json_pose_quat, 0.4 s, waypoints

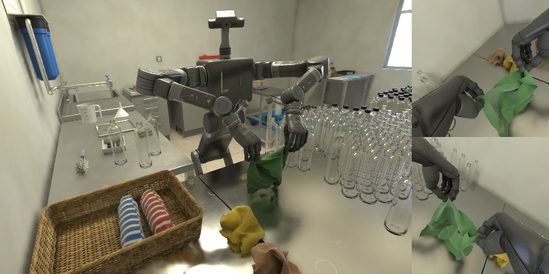R 491 -163 207, -5 23 -97, 97 24 0, 0, tips 14 46 122, 20 56 125, 4 54 125, -12 50 122, -27 52 110. L 515 -11 213, -6 -18 -98, -95 32 0, 0, tips 16 -48 120, 22 -60 126, 4 -57 124, -13 -54 122, -28 -55 109. Base. Camera 1114 -633 604, -85 37 -38, 42 91 -4
{"right": {"position": [0.491, -0.163, 0.207], "rotation": [0.091, -0.613, -0.781, -0.073], "gripper": 0.000, "thumb": [0.014, 0.046, 0.122], "index": [0.020, 0.056, 0.125], "middle": [0.004, 0.054, 0.125], "ring": [-0.012, 0.050, 0.122], "little": [-0.027, 0.052, 0.110]}, "left": {"position": [0.515, -0.011, 0.213], "rotation": [0.075, 0.582, -0.808, 0.055], "gripper": 0.000, "thumb": [0.016, -0.048, 0.120], "index": [0.022, -0.060, 0.126], "middle": [0.004, -0.057, 0.124], "ring": [-0.013, -0.054, 0.122], "little": [-0.028, -0.055, 0.109]}, "base": [0.000, 0.000, 0.000]}

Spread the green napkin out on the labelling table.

{"right": {"position": [0.489, -0.161, 0.252], "rotation": [0.085, -0.618, -0.778, -0.068], "thumb": [0.018, 0.068, 0.110], "index": [0.020, 0.040, 0.118], "middle": [0.004, 0.047, 0.121], "ring": [-0.012, 0.051, 0.122]}, "left": {"position": [0.509, -0.009, 0.255], "rotation": [0.079, 0.588, -0.803, 0.056], "thumb": [0.019, -0.067, 0.110], "index": [0.020, -0.042, 0.118], "middle": [0.004, -0.052, 0.122]}, "base": [0.000, 0.000, -0.001]}
